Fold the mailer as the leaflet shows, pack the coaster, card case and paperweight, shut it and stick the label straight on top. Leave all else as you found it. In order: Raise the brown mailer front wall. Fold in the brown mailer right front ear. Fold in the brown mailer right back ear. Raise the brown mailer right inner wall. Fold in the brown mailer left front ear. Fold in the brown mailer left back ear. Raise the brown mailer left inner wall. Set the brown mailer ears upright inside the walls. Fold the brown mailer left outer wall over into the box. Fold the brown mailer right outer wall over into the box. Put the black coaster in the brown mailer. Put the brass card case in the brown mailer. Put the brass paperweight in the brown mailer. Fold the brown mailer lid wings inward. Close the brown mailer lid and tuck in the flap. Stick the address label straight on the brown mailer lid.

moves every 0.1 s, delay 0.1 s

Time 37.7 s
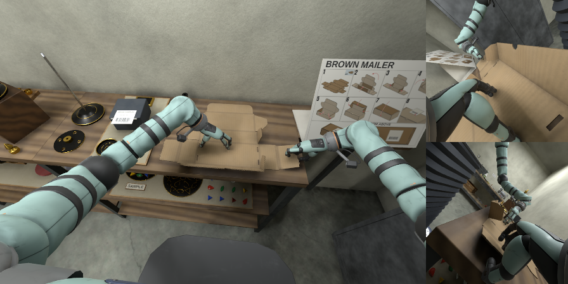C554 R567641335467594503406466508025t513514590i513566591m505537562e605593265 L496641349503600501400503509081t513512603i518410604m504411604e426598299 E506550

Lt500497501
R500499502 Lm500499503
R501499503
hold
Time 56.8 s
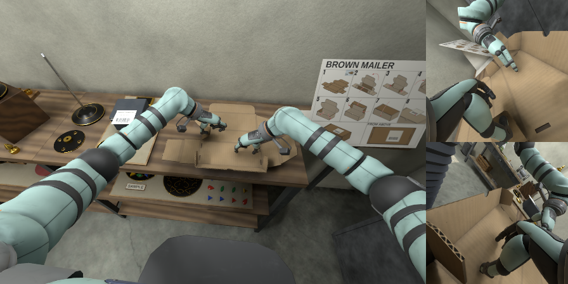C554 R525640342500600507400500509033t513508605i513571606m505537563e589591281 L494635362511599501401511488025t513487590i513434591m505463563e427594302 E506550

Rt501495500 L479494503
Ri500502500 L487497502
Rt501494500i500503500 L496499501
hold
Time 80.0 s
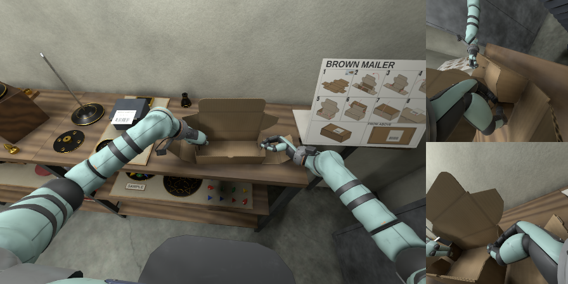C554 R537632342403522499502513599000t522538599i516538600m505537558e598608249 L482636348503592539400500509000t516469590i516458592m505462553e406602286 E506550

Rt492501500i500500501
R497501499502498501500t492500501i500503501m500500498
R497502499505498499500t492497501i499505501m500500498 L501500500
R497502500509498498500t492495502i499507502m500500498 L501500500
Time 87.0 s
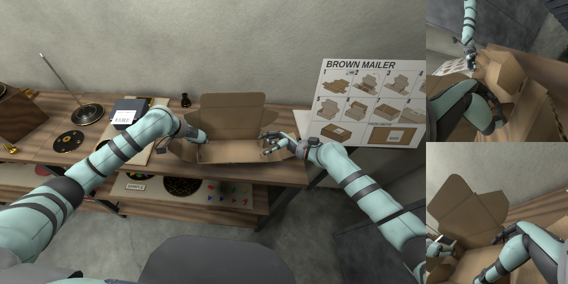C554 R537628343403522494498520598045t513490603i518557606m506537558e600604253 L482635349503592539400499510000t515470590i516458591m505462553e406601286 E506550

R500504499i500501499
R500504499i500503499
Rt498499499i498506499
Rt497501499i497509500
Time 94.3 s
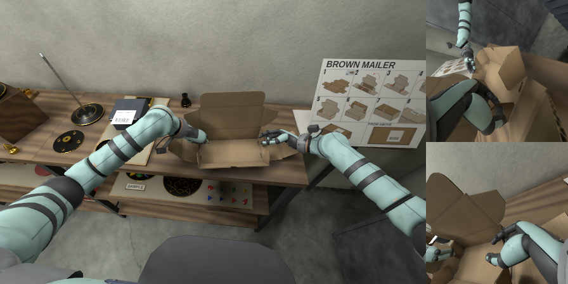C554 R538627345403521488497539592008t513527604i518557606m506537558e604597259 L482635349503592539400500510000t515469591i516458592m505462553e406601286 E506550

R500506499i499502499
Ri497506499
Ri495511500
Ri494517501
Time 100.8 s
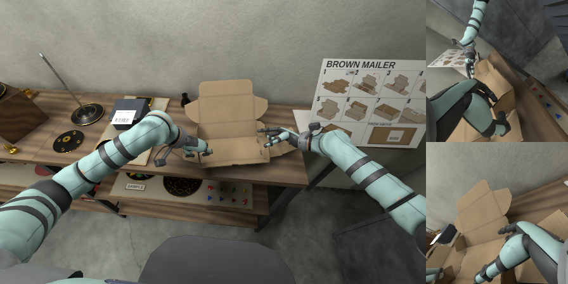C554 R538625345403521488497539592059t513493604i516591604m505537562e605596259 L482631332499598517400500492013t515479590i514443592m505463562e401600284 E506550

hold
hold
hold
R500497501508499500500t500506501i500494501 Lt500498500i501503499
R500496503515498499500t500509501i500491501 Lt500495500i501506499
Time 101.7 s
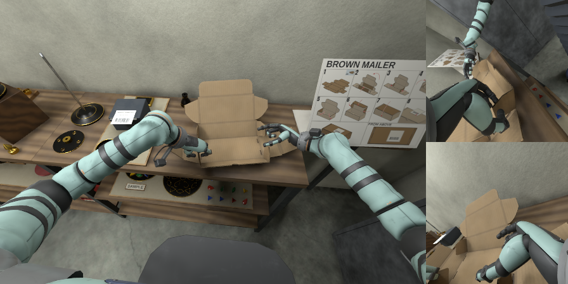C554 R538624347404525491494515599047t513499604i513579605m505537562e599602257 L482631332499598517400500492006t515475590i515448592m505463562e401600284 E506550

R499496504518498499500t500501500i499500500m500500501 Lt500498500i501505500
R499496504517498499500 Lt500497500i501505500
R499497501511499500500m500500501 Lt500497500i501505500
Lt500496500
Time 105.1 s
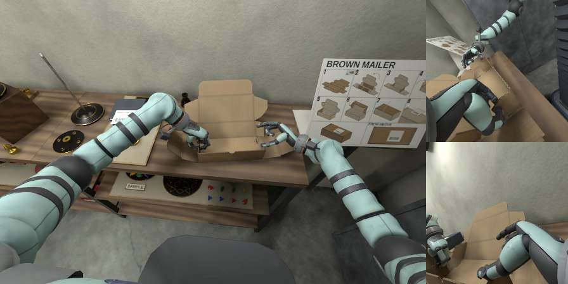C554 R537625348404529499495485599043t513502605i512577605m505537562e591610254 L483635341502598479400500492000t514469590i516458591m506463553e411595296 E506550

R500505499
R500504499
R500503499t496499500
Rt494499500
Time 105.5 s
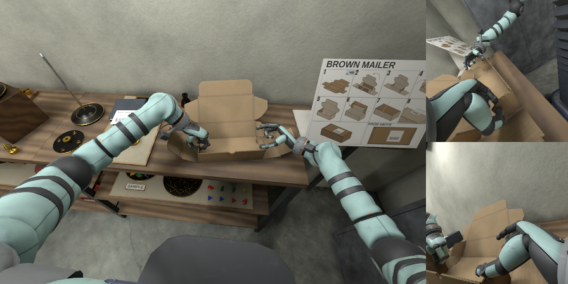C554 R537627348404529499495485599042t517502605i512577605m505537562e590611254 L483635341502598479400500492000t514469590i516458591m506463553e411595296 E506550

Rt492498499
Rt490498499
Rt489498499 Lt502490495i502510494m500499499
R499501499504500500500t488498499 Lt501497498i501503498m500499500
R499502499506500500500t487497499 Lt500501500i500499500m500501500
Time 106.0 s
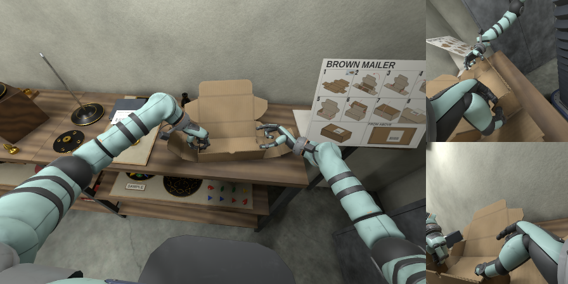C554 R537627348404529499495485599042t518503605i512577605m505537562e590610254 L483635341502598479400500492000t514469590i516458591m506463553e411595296 E506550

R499503498 Lt500502500m500501501
Rt485497498 L499498500501500500500t500502500i499498500
Rt484497498 L498495503506500500500t500503500i499497500
Rt483496498 L496491507512501501500t500506500i499493500m500500501
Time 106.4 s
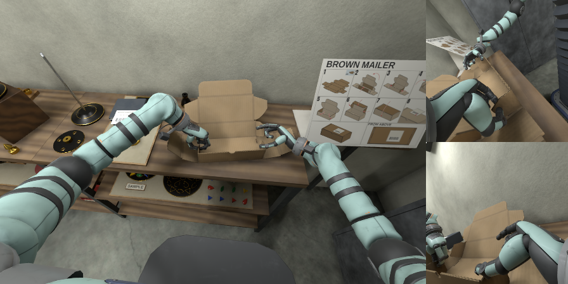C554 R537627348404529500495482598042t519503605i512577605m505537562e589611254 L483635341502598480400500492000t514471590i516456592m506463554e411595296 E506550

Rt482495498 L495490509514502501500t499510501i498487500m500500504
Rt481495497 L496491510514502501500t500507501m500500505
Rt480495497 L497493511512501501500t500503500i499493500m500500505
L498496513508500501500m500500505
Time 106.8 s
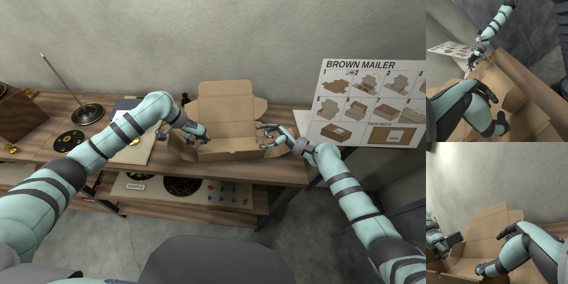C554 R537627349404529500495482598042t518503605i512577605m505537562e589611254 L481632346500600499400500494012t513479591i514445592m506464557e408595295 E506550

Rt479495496 L499498514506500501500
Rt478495496 L500498514505500500500
Rt477495496 L500499514505500500500
R500505498t477495496 L499499514505500500500
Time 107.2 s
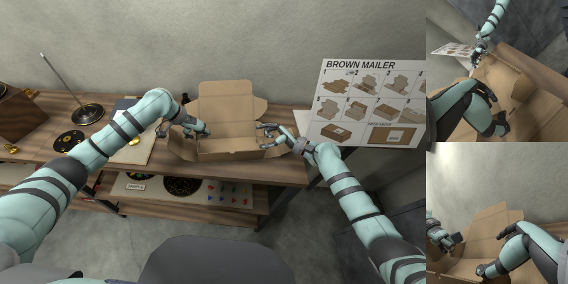C554 R537627349404529500495482598042t517503604i512577605m505537562e589611254 L480631352500600509400500494014t514479590i514442592m506464562e409594295 E506550

L499499514505500500500
Rt476496495 L500499513505500501500
L500499509
Rt476497495
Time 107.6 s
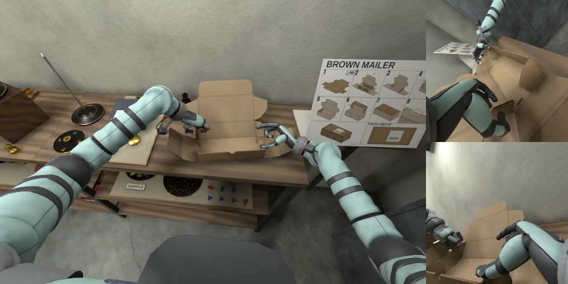C554 R537627349404529500495482598043t516502604i512577605m505537562e589611255 L480631359499599517400500495014t514479590i514442592m506464562e412594297 E506550

Rt476497495
Rt476497495
Rt476498495
Rt477498495
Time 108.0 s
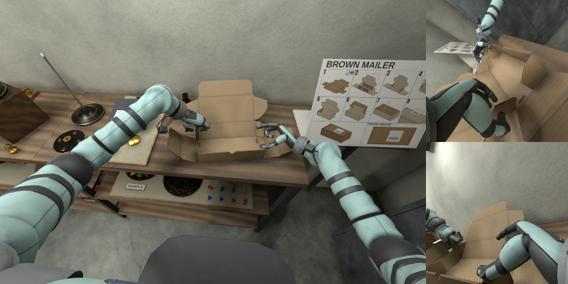C554 R537626349404529500495483598042t515503604i512577605m505537562e589611255 L480631360499599517400500494014t514479590i514442592m506464562e412594297 E506550

L501499500
Rt476496495
Rt476495495 L501499500
hold
Rt476494494
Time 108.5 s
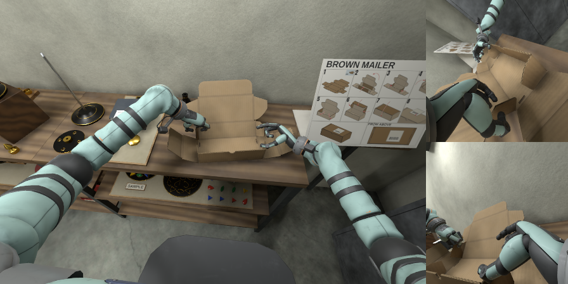C554 R537626349404529500495483598040t515504603i512577605m505537562e589611255 L480631360499599517400500494014t514479590i514442592m506464562e412594297 E506550

hold
Rt476493494 Lt501495500i501505500
Rt476493494
Rt476493494 Li501505500
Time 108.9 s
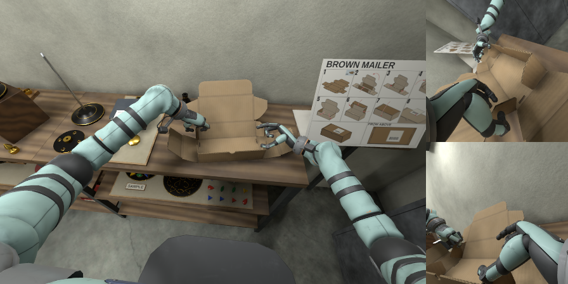C554 R537626349404529500495483598042t515503602i512577605m505537562e590611255 L480631360499599517400500494010t514477590i515445592m506464562e412594297 E506550

Rt475493494 Li500505500
Rt475493494 Lt500499500i500505500
Rt476494495 Lt500498500i500505500
Lt500497500i501505500
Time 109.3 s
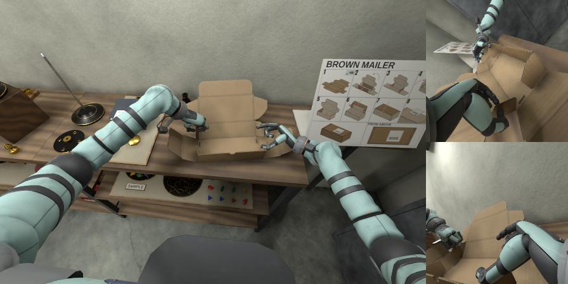C554 R537626349404530500495483598046t516499602i512577605m505537562e590611255 L480631360499599517400500494004t515474590i515451592m506464562e412594297 E506550

Rt477495495 Lt500497500i501505500
Rt476496495 Lt500496500i501505500
Rt477496496 Lt500496500
Rt476497496 Lt500496500
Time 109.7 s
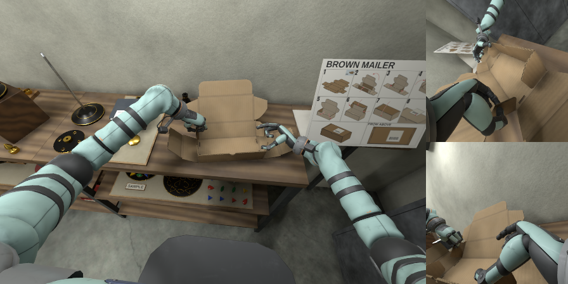C554 R537626349404530500495483598048t516497601i512577605m505537562e590611255 L480631360499599517400500494000t515471591i516457592m506464562e412594297 E506550

Rt478497496 Lt500498499i500503498
Rt477498496 Lt501493495i501508494m500500498
Rt479497496 Lt502489493i503512491m500500497
Rt477498496 Lt502488493i503513491
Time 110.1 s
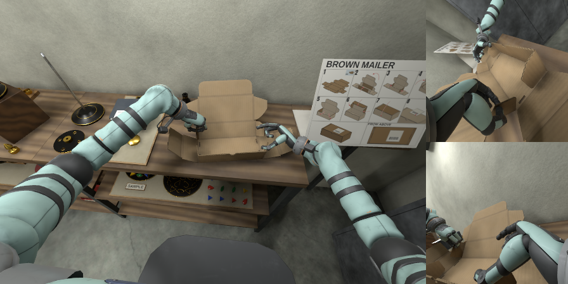C554 R537626349404530500495483598049t516496601i512577605m505537562e590611255 L480631360499599517400500494000t515469590i517457592m506464561e412594297 E506550

Rt479497496 Lt501487493i502513491m500500497
Rt478498496 Lt502487493
Rt479497497 Lm500500497
Rt478497496 Li503513490
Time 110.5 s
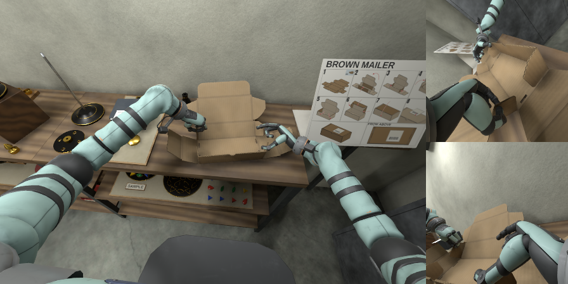C554 R537626349404530500495483598049t517496601i512577605m505537562e590611255 L480631360499599517400500494000t515469590i516457592m506463557e412594297 E506550

Rt479497497
Rt478498496 Lm500500498
Rt480498497
Rt478498496
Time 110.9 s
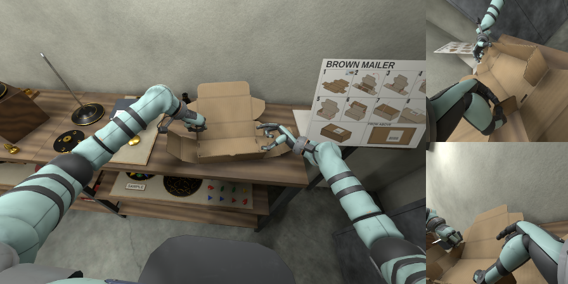C554 R537627349404530500495483598050t517495601i512577605m505537562e590611255 L480631360499599517400500494000t515469590i516457592m506463555e412594297 E506550

Rt479498497 L501499499502500500500m500499498
Rt478498497 L502500496507500500500
Rt479498497 L503501492512500501500
Rt478499496 L503501489514500501500
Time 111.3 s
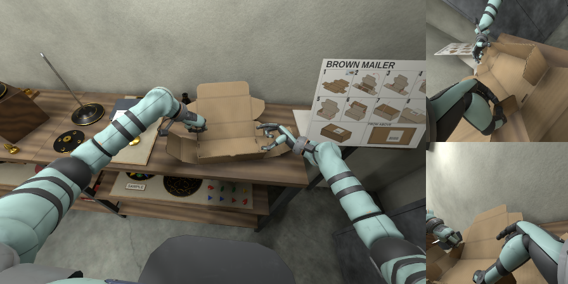C554 R537627349404530500495483598051t517494601i512577605m505537562e590611255 L480631359499597524400500494000t515469590i516457592m506462553e411595296 E506550

L502502489514500501500e493516480
Rt479498497 L502504490510500501500
L502505490507500500500
Rt479498497 L501506491505500500500
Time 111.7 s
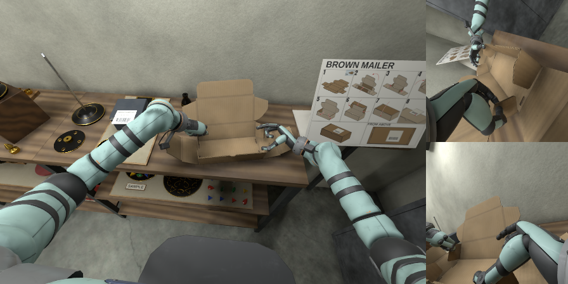C554 R537627349404530500495483598052t516493601i512577605m505537562e590611255 L481632355498591541400500494000t515469590i516457592m506462553e408601289 E506550

L501507492503500500500
Rt479500497 L501508492502500501500
Rt478501497 L501508493502500501500
Rt479501497
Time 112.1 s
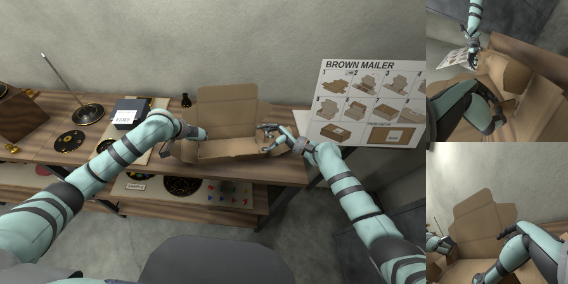C554 R537627349405530500495483598054t516490600i512577605m505537562e590611255 L481633351497588547400500494000t515469590i516457592m506462553e407604285 E506550

Rt478502497
hold
Rt478503497
R500504500t488509502i500497500
R500499500t495514504i500495500 L501504500
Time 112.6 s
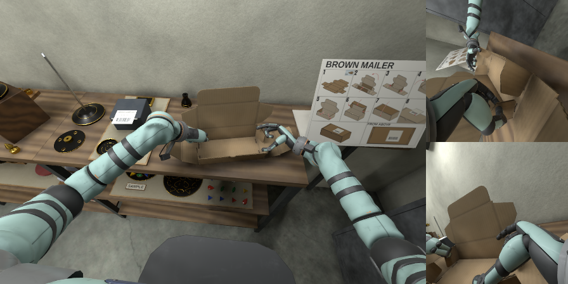C554 R537627349405530500495483598056t515489600i512577605m505537562e590611255 L481634351497588547400500494000t515469590i516457592m506462553e406605284 E506550

R500493500502500501500t497513503 L501505499
R499488500500500500500t498509502i500495500 L500506498
R499487500499500500500t501505501i501495500 L499505498
R499492499496500501500t501504500i500495500
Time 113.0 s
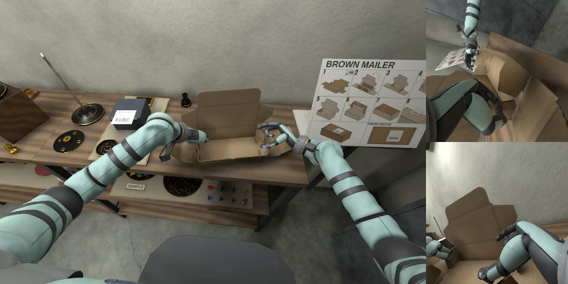C554 R537624348405531500495484599040t512502604i512572605m505537562e591610254 L481634349497588547400500494000t515469590i516457591m506462553e406605282 E506550

R499497499493499501500i500495500
R499500501491499501500t500503500i500495500
R499501501490499501500t500504500i500495500
R500501500490499500500t500505500i500495500
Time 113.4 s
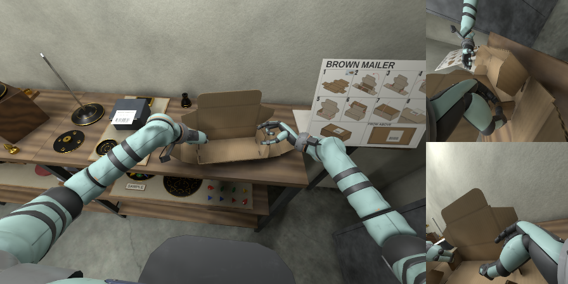C554 R537623348404529497494493600033t513506604i513565605m505537562e594607256 L481635349497588547400500494000t515469590i516457591m506462553e406605282 E506550

R500501500490499500500t500505500i500495500
R500500501491500501500t500505500i500495500
R499500501491500501500t500505500i500495500
R499501500490499500500t500505500i500495500
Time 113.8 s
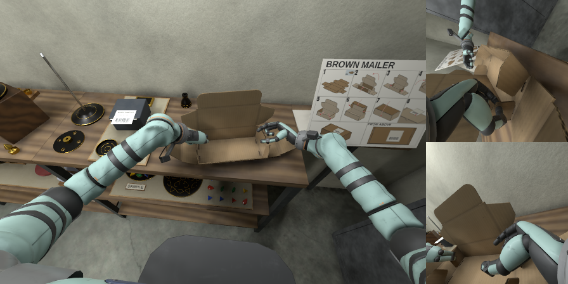C554 R537623349404527492493508599024t513512604i513560605m506537562e597604258 L481635349497588547400500494000t515469590i516457591m506462553e406605282 E506550

R500501501490499500500t500505500i500495500
R499501501490499501500t500505500i500495500e505490509
R499500500491499501500t500505500i500494500
R500501500491499501500t500505500i501494500
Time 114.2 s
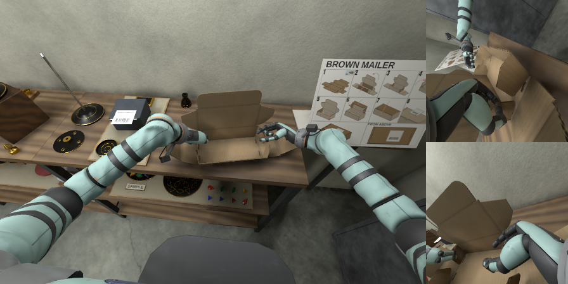C554 R536624349404524486492523597016t513517604i513554606m506537562e599600262 L481634349497588547400500494000t515469590i516457591m506462553e406605282 E506550

R500500501491500500500t500505500i501494500 L499503500
R499500500494500500500t500505500i501494500
Rt500505500i501494500
Rt500505500
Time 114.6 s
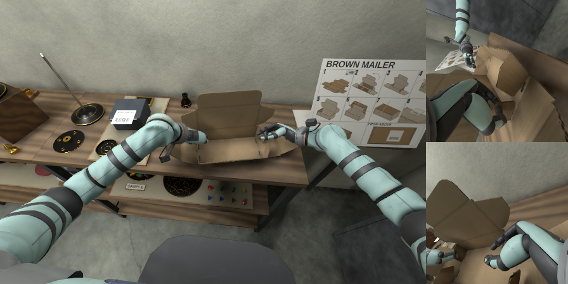C554 R536624349404521483491535593007t513523605i514547606m506537562e600597264 L481634349497588547400500494000t515469590i516457591m506462553e405605282 E506550

R500499500t500505500i500497499
Rt500505500
R500502500t500505500
R500505500501500500500t500505500
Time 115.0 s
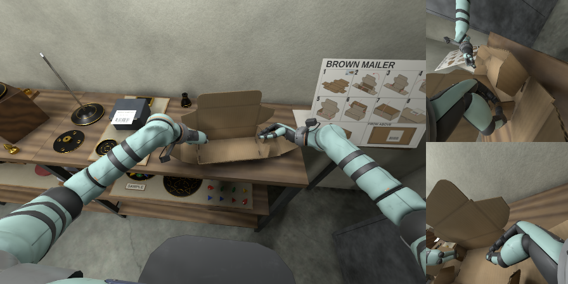C554 R536624349404521483491535593000t513529605i514540605m506537562e600597264 L481634349497588547400500494000t515469590i516457591m506462553e405605282 E506550

R500507500t500506500
R500506500t500507500
R500504500t500503499i500499500
R500503500i500501500
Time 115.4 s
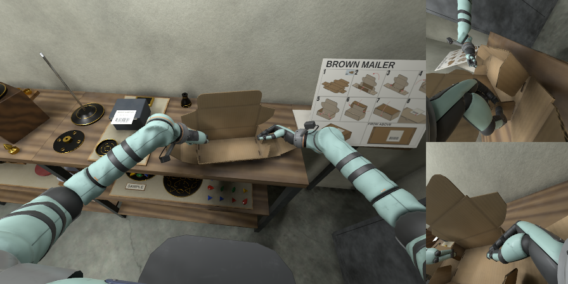C554 R536627349404521483491534594000t513532606i514541605m506537562e599598264 L481635349497588547400500494000t515469590i516457591m506462553e405605282 E506550

R499503499t500502499i500499500
R499503499t501506498i501495499m500500499
R500503500m500500497
R500502500
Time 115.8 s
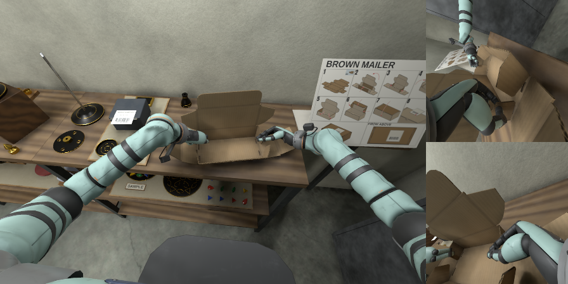C554 R536629349404521483491534594000t513533605i514543605m506537562e598599264 L481635349497588547400500494000t515469590i516457591m506462553e405605282 E506550

Rt500504499i500498499m500500497
Rt500503499i500499500m500500499
Rt500502499i500501500m500500501
Rm500500502
Rt500504498i500499499
Rt500504499
hold
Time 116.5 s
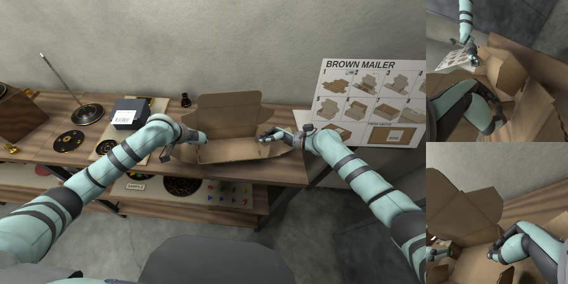C554 R536630349404521483491534594000t512531605i514540605m506537560e597600264 L481635349497588547400500494000t515469590i516457591m506462553e405605282 E506550

hold
hold
Rt500503499i500501500
hold
hold
Rt501504499
hold
hold
hold
Lt501487494i503514490
hold
hold
hold
Rt500503499
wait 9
R499497502
R499496505m500500499
R499498504
R500500501
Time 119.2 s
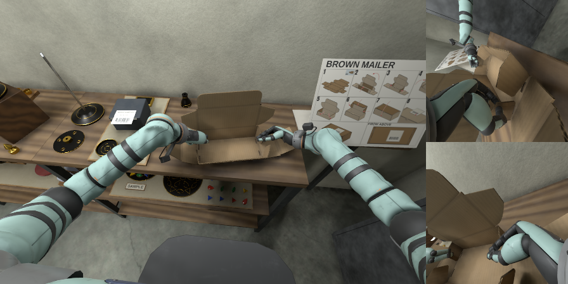C554 R536629350404521483491534594000t512531605i515540605m506537560e597599265 L481635349497588547400500494000t515469590i516458592m506462553e405605282 E506550

R500502499
R500502499
R500502500i500501500
R500503500
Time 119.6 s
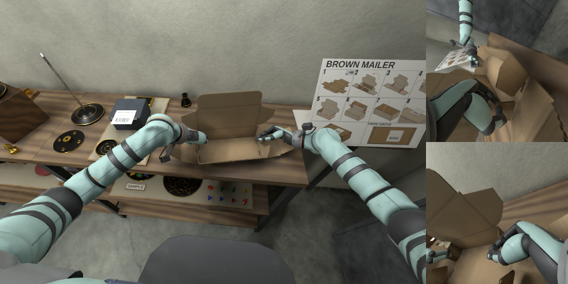C554 R536630350404521483491534594000t512531605i515540604m506537560e596600266 L481635349497588547400500494000t515469590i516458592m506462553e406605282 E506550

Ri500503500
hold
Rt501504498i500504501
Ri500504501
Rt501505498
Ri500503500m500500499
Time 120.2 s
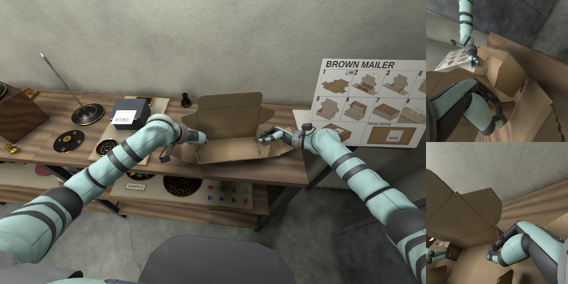C554 R536631351404522483491533594000t512529604i516538604m506537560e596600266 L481635349497588547400500494000t515469590i516458592m506462553e406605282 E506550

Ri500503500
Ri500504500m500500498
Ri500504500 L500499500500500500500
Rt500505498i500504500
hold
Ri500505501
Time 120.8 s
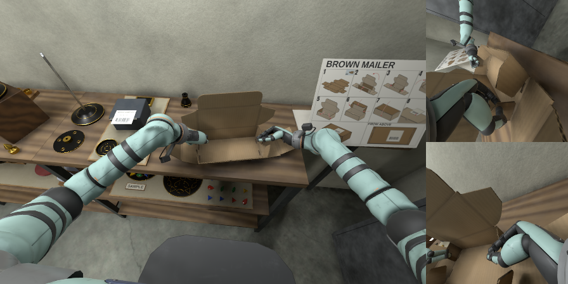C554 R537631351404522483491533594000t512529604i516537603m506537558e596600266 L481635349497588547400500494000t515469590i516458592m506462553e406605282 E506550

Ri500505501 L500499499
Ri500505501
Rt500504499i500505501 L500499500
Ri500505501
Ri500505501 Lt501488493i503513489
R499501499i500505501 Lt500494497i501507495
Ri500505501 Lt500501500i500500501
Ri500505501 Li500499500
